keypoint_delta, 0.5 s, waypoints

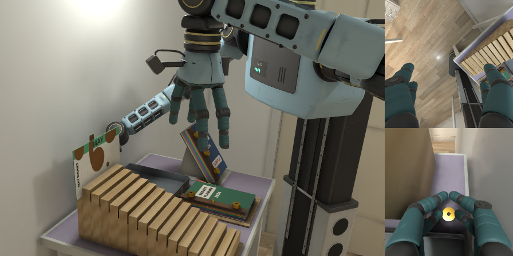R -273 618 1058, -22 70 -68, -95 0 30, 0, tips 18 -8 131, 19 8 131, -19 17 131, -19 -18 131. L 20 220 620, 0 100 0, -40 0 92, 112, tips 19 66 131, 19 -66 131, -19 -66 131, -19 66 131. Base. Camera 663, 2 33 94, 100 -6 0

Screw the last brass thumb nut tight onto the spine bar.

R568426588561499498551499485t500500500i500500500m500488496r500512496 L500500500500500501500500501 B500500500
